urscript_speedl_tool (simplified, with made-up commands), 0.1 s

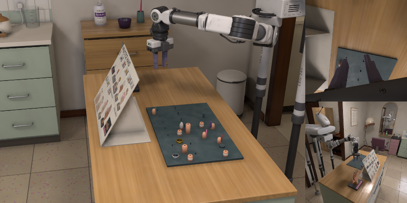R 30 637 1703, 0 100 0, 81 0 58, 33. Base. Camera 825, 0 43 90, 100 0 0

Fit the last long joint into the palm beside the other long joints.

speedl(in_tool([-0.261, -0.057, 0.083, -0.03, -0.02, -0.42]), a=5)
rq_move(177)
set_base([0.000, 0.000, 0.00])
